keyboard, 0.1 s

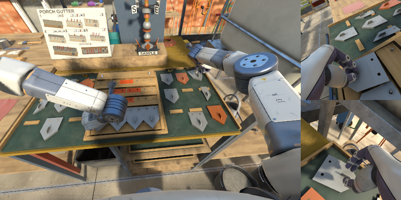R 328 499 680, -2 98 20, 93 -6 36, 20, tips 15 30 124, 23 65 125, 7 64 125, -10 40 66, -22 39 59. L -236 477 289, -11 95 30, 99 8 11, 0, tips 15 -41 124, 25 -53 125, 6 -55 125, -10 -43 56, -22 -41 51. Base. Camera 559, 0 76 65, 100 0 0

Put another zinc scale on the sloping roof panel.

-
